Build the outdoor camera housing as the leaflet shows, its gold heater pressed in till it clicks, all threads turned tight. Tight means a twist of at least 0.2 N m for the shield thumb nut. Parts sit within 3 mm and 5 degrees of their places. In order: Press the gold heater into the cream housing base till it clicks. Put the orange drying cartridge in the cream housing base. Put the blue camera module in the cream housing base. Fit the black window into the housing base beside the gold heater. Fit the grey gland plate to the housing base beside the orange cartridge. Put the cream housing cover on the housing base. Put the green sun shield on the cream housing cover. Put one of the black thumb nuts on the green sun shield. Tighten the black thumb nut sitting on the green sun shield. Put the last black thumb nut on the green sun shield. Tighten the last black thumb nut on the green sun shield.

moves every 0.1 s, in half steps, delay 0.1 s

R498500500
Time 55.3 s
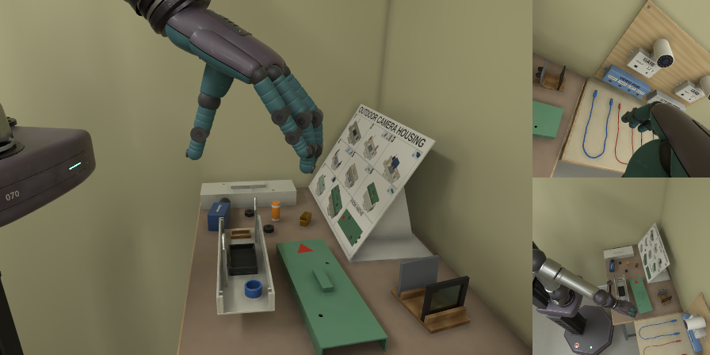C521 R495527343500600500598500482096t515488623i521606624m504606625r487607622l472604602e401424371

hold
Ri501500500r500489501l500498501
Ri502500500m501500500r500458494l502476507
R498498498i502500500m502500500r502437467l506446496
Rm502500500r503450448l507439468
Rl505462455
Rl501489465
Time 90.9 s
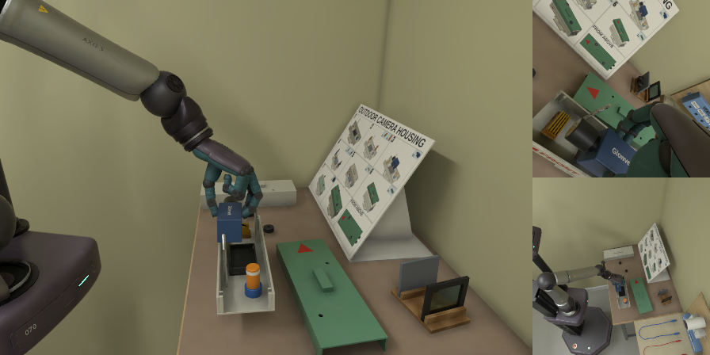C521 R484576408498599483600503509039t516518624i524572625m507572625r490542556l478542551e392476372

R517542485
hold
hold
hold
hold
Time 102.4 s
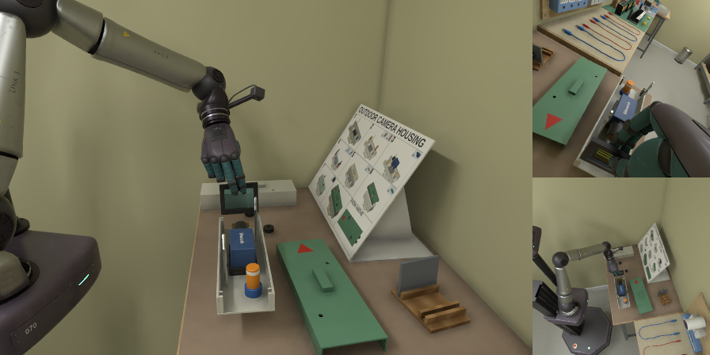C521 R483574434520598502511500401001t515537624i524553626m506553625r490542556l478541551e401488414

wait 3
R500500498
hold
Ri498493497m500495498r500501499l500501500
hold
hold
R498502498496504500500
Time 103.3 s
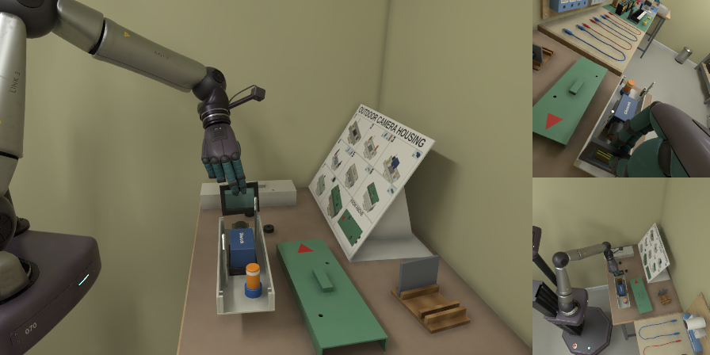C521 R483575434520598502511500401001t515537624i523552625m507554625r490543556l478542551e401488414

R498506500492506502500
R498508500492506502500
R498508500
R498506498
R498506498
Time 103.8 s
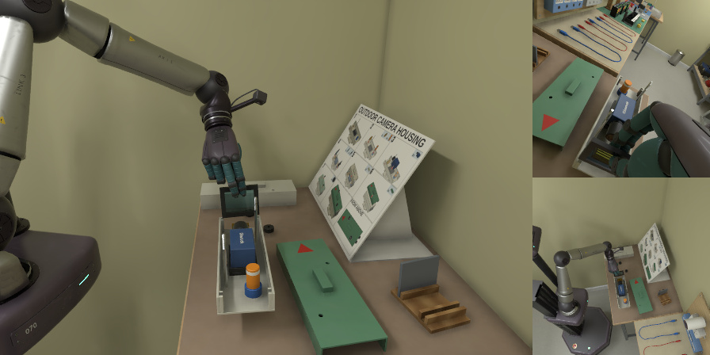C521 R483576434519598497508496400001t515537624i523552625m507554625r490543556l478542551e402490417

R498506498
R498508498
R498508498
R498508498
hold
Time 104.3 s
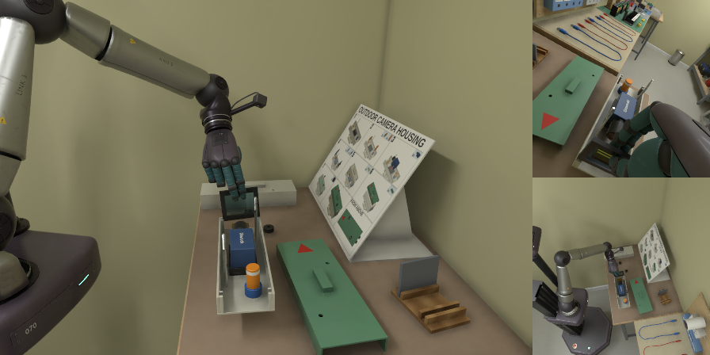C521 R483578434519598497508496400001t515537624i523552625m507554626r490543556l478542551e402490418

hold
Rt502513496m499493497
hold
hold
R500484498
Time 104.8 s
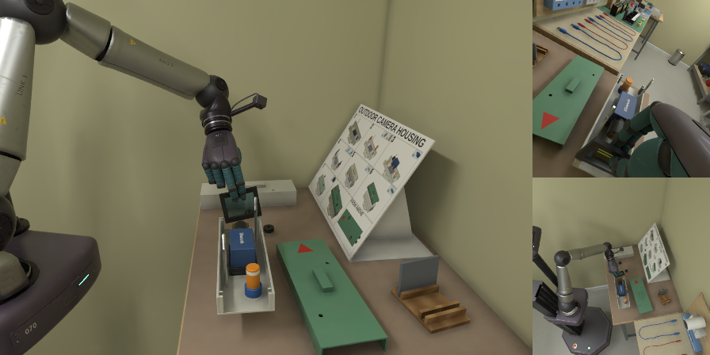C521 R483578434519598497508496400001t514537624i523552625m507554626r490543556l478542551e403491418

R500470498
R500470498
hold
hold
hold
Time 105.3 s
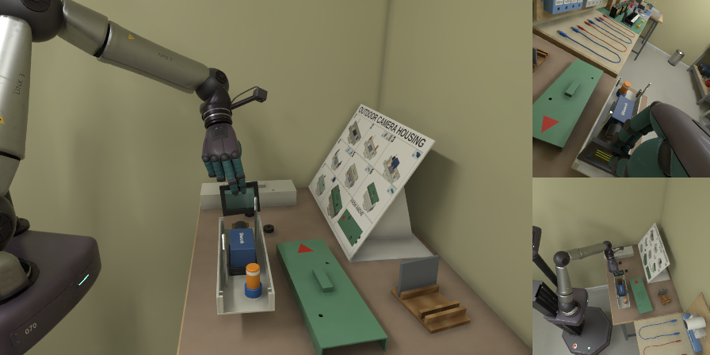C521 R483574434519598498508496400001t515537624i523552625m507553626r490543556l478542551e402490417

R498498498
hold
R498500498498500502500
R498502498498504506500
R498504500496506510500
R500506500495508512500
R500506498498506510500
R500506498i499495498m499493496
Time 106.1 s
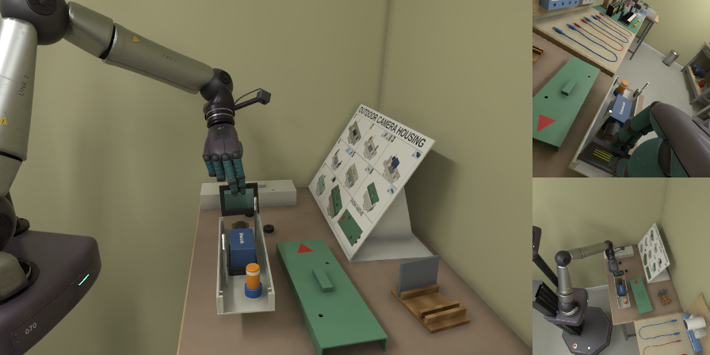C521 R483575434514599495506494400001t515537624i523552625m507553626r490543556l478542551e404491419

R498506498
hold
R498506498
R498506498
R498508498
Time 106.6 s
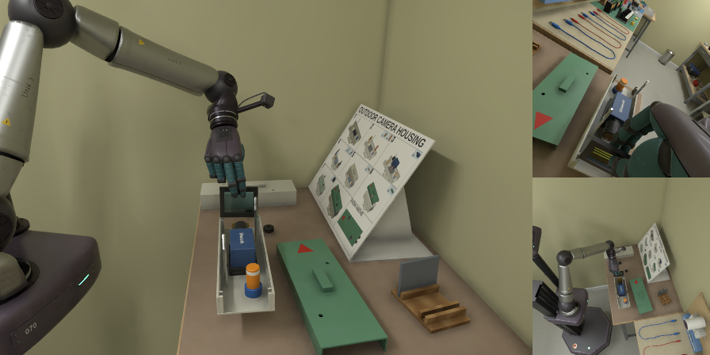C521 R483576434512599494505494400001t515537624i524553625m507553625r490543556l478542551e405492420

R498508498
R498506498
hold
hold
hold
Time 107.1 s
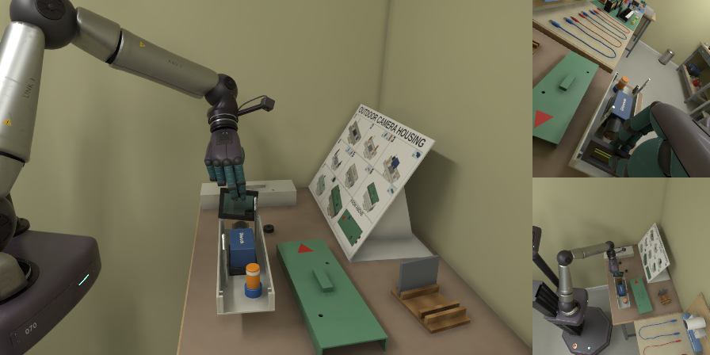C521 R483578434512599494504494400001t515537624i524553625m507553625r490543556l478542551e406492420

R498486498
R498474498
R498474498
hold
hold
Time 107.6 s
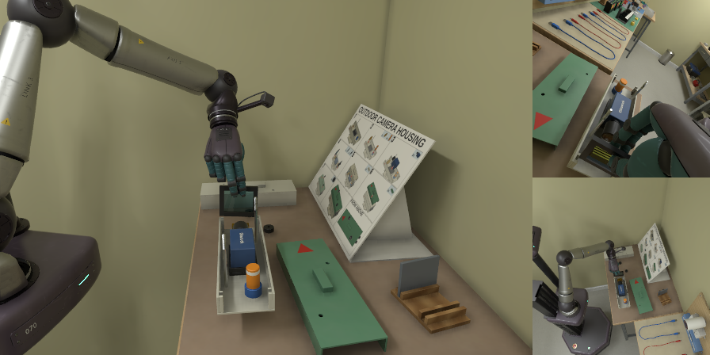C521 R483575434512599495505494400001t515537624i524553625m507553625r490543556l478542551e405492419

hold
R498500498498496496500
R498500498498492492500
R498502500498488490500
R496502500500488490500
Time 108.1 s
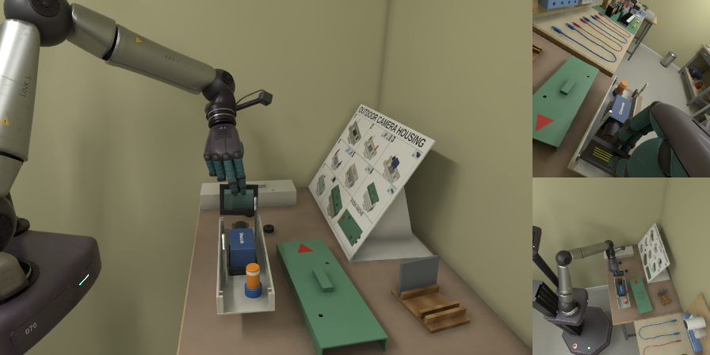C521 R483575434514599494507493400001t515537624i524553625m507553625r490543556l478542551e404491419

R496504500500490492500
R498504498
R498504498
R498506498
R498508498
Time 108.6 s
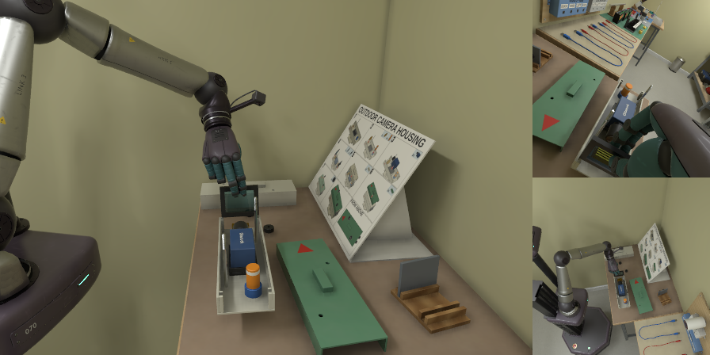C521 R483576434519598495512493401001t515537624i524553625m507553625r490543556l478542551e402490418

R498508498
R498508498
R498506498
R498504498
hold
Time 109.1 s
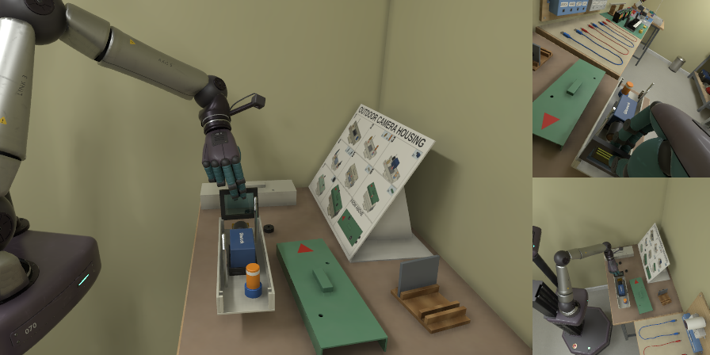C521 R483578434519598495512492401001t515537624i524553625m507553625r490543556l478542551e402491418

hold
R500492498
R502484498
R502482498
hold
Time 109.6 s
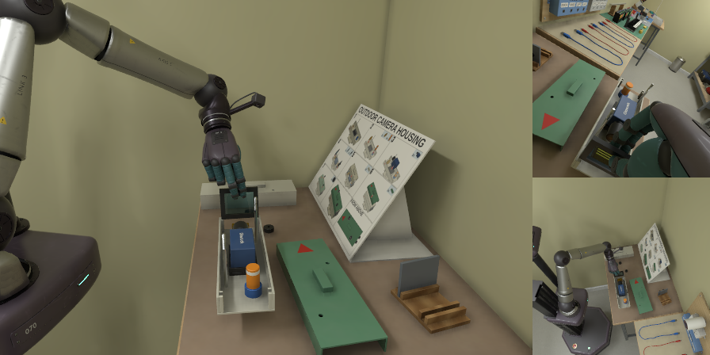C521 R483576434519598495512493401001t515537624i524553625m507553625r490543556l478542551e402491418

R498494498
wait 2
R496500498502502500500
hold
R496502498
R498504498502500502500
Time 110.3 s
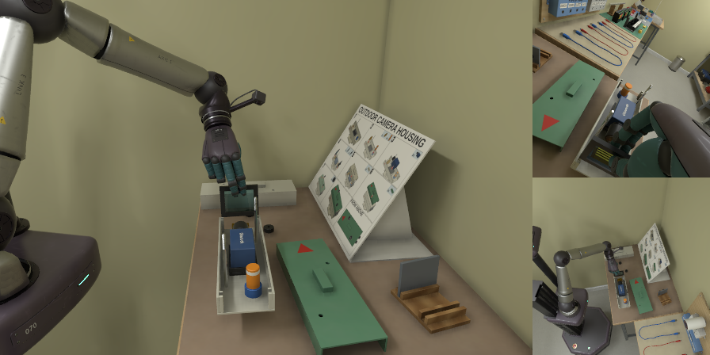C521 R483576434519598495511493401001t515537624i524553625m507553625r490543556l478542551e402490417

R498504498
R498504498
R498506498
R498508498
R498508498
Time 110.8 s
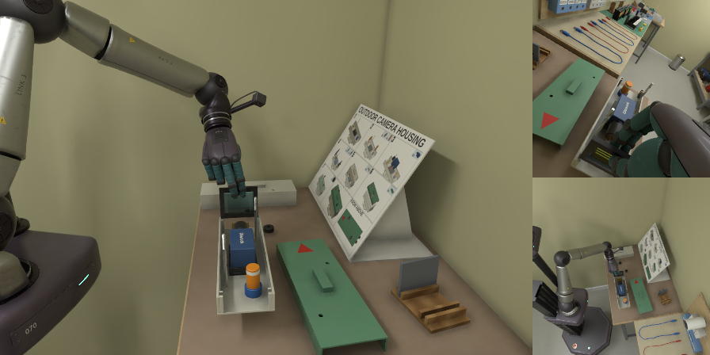C521 R483577434518598496511494401001t515537624i524553625m507553625r490543556l478542551e402490418

R498508498
Ri498493497m499495497
hold
hold
hold
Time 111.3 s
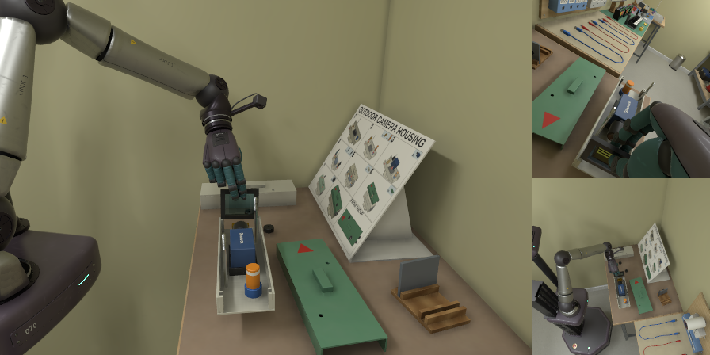C521 R483578434518598496511494401001t516537624i524553625m506553625r490543556l478542551e403491418

R494516498500500498500
R494530498
R492542498500500496500
R492544500t498513495m500495498
R492534498500498498500
hold
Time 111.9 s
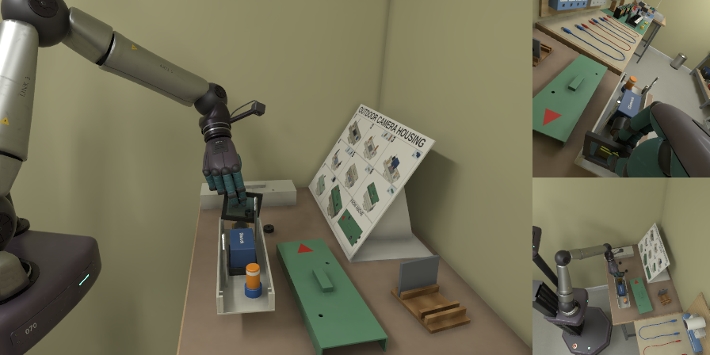C521 R483583434520598496511494401001t517537624i523553625m506553625r490543556l478542551e403492420

hold
Rt497512496
hold
hold
R496502500498500498500
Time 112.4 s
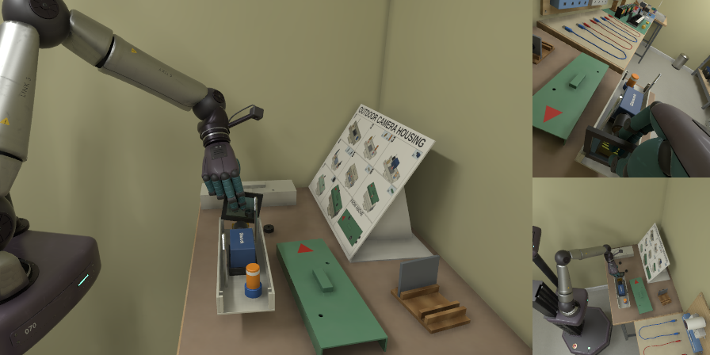C521 R483584434521598496512494401001t516537624i523553625m506553625r490543556l478542551e403492420

R496496500498500496500
R496492500498498490500
R494490498501498486500
R492488498501500484500
R492490498503500484500
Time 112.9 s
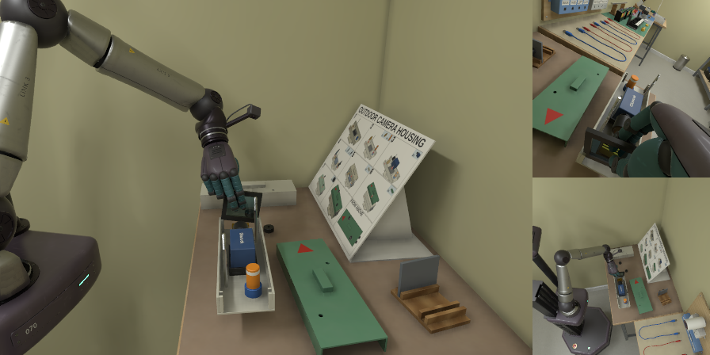C521 R483584434525597496512493401001t515537624i523553625m506553625r490543556l478542551e401492420

R494494498501500488500
hold
R498498498500500496500
R498498498
hold
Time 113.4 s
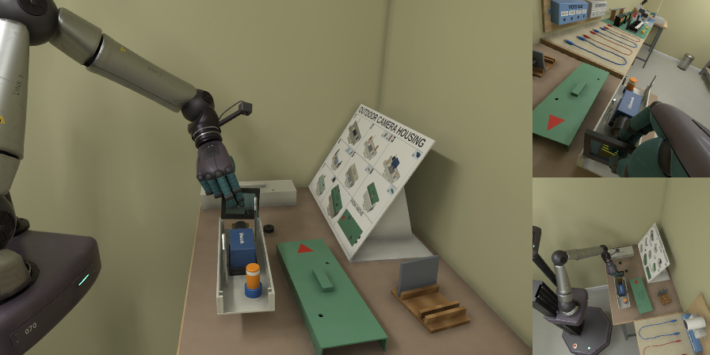C521 R482583434532595496512492401001t515537624i523553625m506554625r490543556l478542551e398491420

hold
R498498498504502500500i499494498
R498498498506504500500
R500498496510506500500
R500498496510508500500
hold
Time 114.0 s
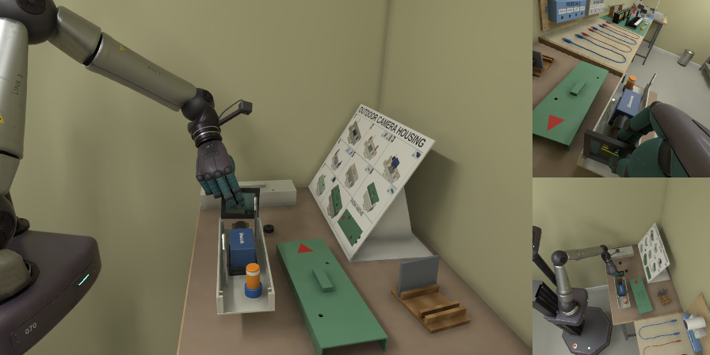C521 R482582434532595498510495401001t515537624i524553625m506554625r490543556l478542551e398490419

hold
hold
R498498498502502500500
R498500498
R498502498502502498500
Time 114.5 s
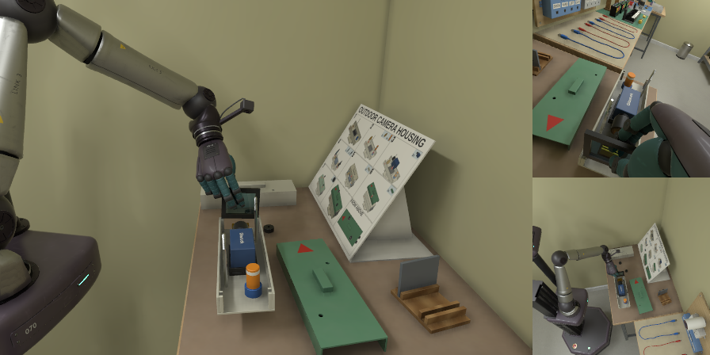C521 R482582434532595501506498400001t515537624i524553625m506554625r490543556l478542551e398490418

R498504498
R498506498
R498506498502500498500
hold
R498502498500500498500
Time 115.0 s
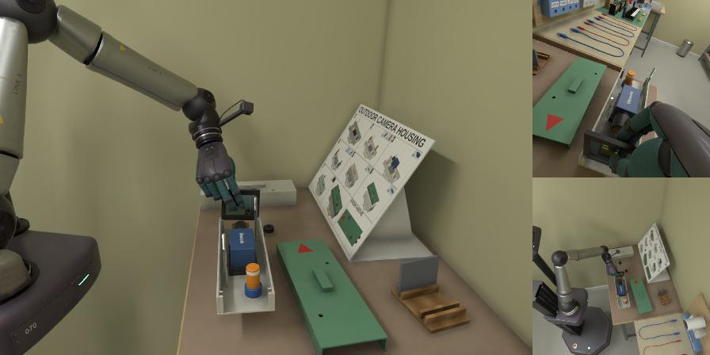C521 R482584434533594501506499400001t514537624i524553625m506554625r490543556l478542551e398490418

R498500498
hold
hold
R496502498500500496500
R494506498502500492500
R494512498502500490500
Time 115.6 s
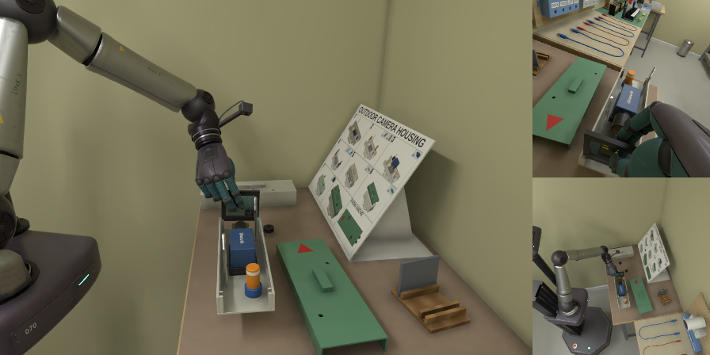C521 R482584434534594501506499400001t514537624i524553625m506554625r490543556l478542551e398490419

R494518498502500492500
R496522498500500494500
R498524498
R498520498
R498516498
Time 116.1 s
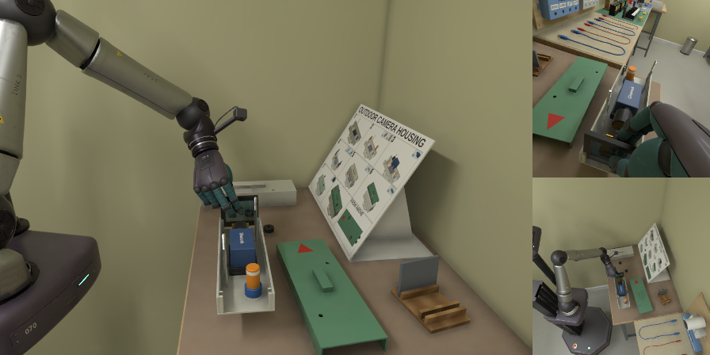C521 R481588434539592502506499400001t514537624i524553625m506554625r490543556l478542551e397491420

hold
hold
hold
hold
Rt500507498i499497499m500497499
Rt499500500i500499500m500499500
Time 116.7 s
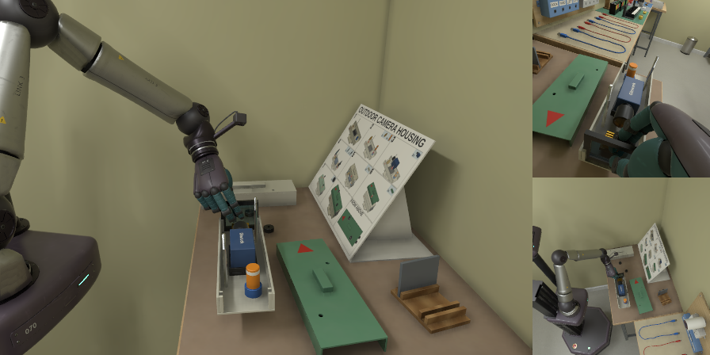C521 R481590434539592502506499400001t514537624i524553625m506554625r490543556l478542551e397492421

Rt500498500i500502500m500502500
Rt500496500i500504500m500504500
Rt500494500i500509500m500509500r500499502l500499501
Rt500495500i500508500m500507500r500497503l501498505
Rt500499500i500505500r500498506l500499503
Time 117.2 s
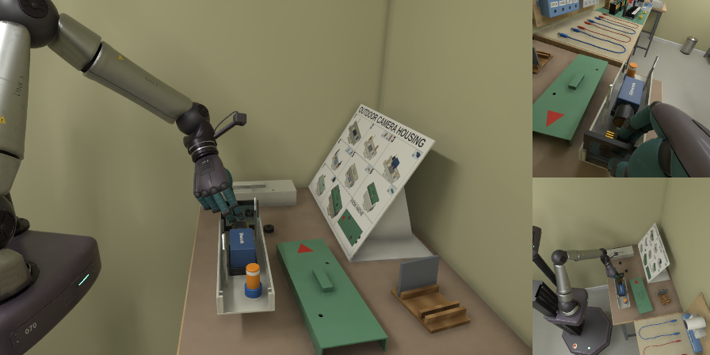C521 R481590434539592502506499400010t514532624i524557625m507558625r490543556l478542551e397492421

Rr500499504l501498503
Rl501498503
R500498498m500502500r500500502
R500492498r500500503l500500502
R500484498m500502501r500500504l500500502
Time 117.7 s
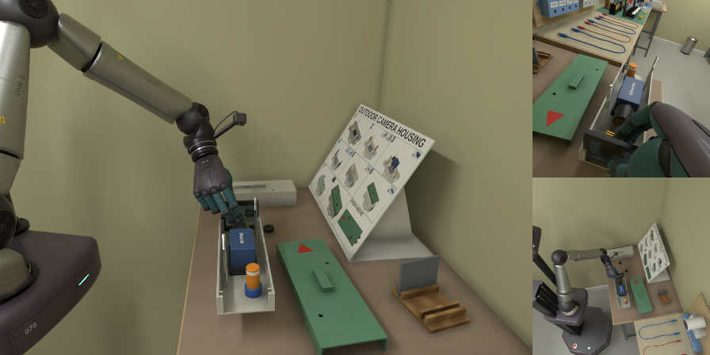C521 R481590434539592502506499400016t514531624i524562625m506562625r490540562l479538557e397492421

R500466498r500500504
R498444498m500499500r499500505l500500501
R498420498l500501501
R498404498r500501500
R498416498r500500498
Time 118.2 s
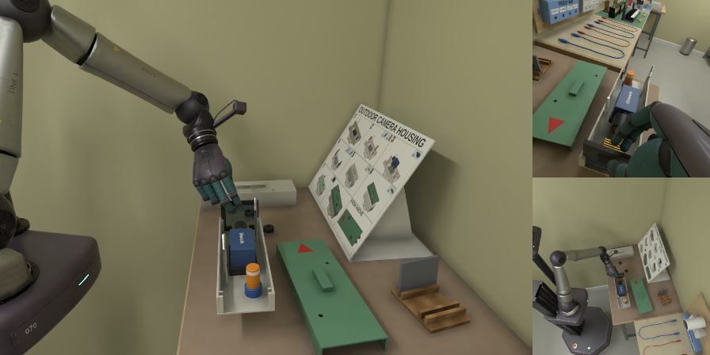C521 R481582434539592502506500400016t514531624i524562625m506563625r490540568l478539559e396489417

R498446498
hold
hold
hold
hold
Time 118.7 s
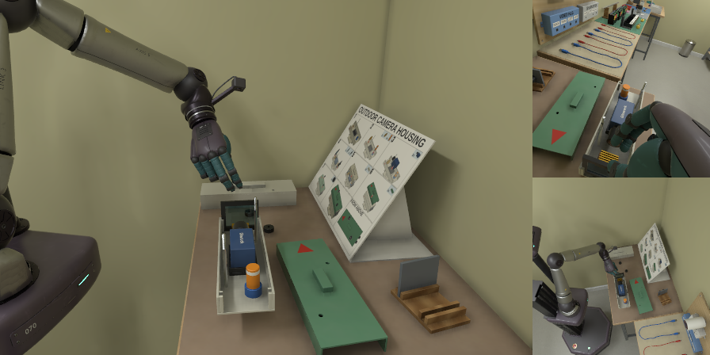C521 R481571434539592502506499400016t514531624i524562625m506562625r490540567l478539560e394486412

R500500498
hold
Re504494506
hold
R498500498e505484512
Re505482516
R498500498e505476518
Re505474520
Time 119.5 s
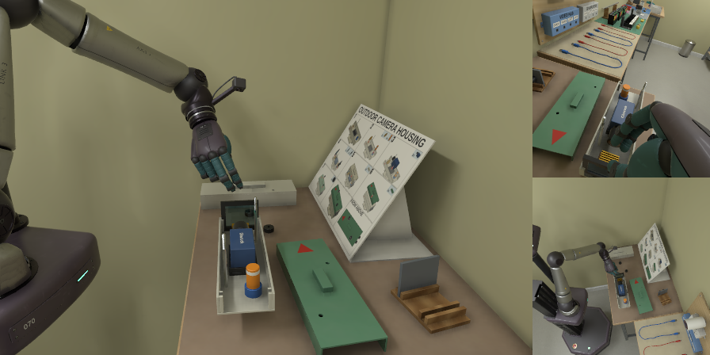C521 R481571434539592502506499400016t514531624i524562625m506562625r490540567l478539560e395484413

Re507472524
Re507470526
Re507468528
Re509468530
Re509466530
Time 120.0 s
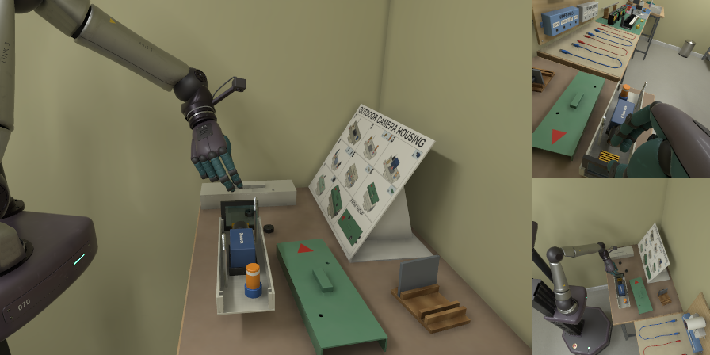C521 R481571434539592502506499400016t514531624i524562625m506562625r490540567l478539560e396478418

Re511468531
Re511468531
Re511470531
Re511470531
Re511472531
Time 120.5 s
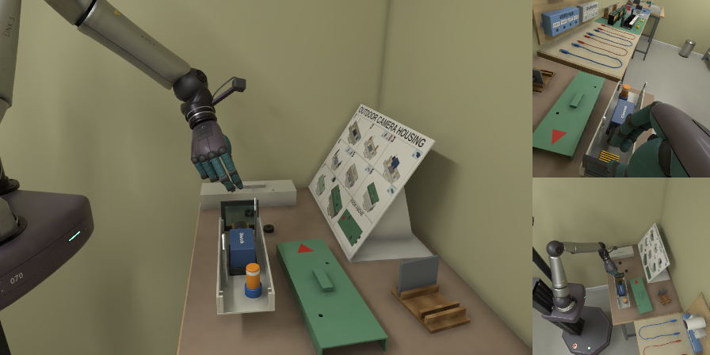C521 R481571434539592502506499400016t514531624i524562625m506562625r490540567l478539560e398471424

Re511474531
Re511474531
Re511476531
Re511476529
Re511478529
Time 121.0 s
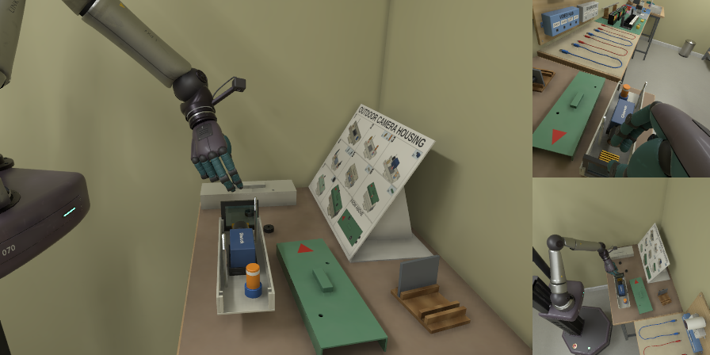C521 R481571434539592502506499400016t514531624i524562625m506562625r490540567l478539560e400465430

R498498498e511478527
Re511482525
Re509486520
Re507490514
Re505492512
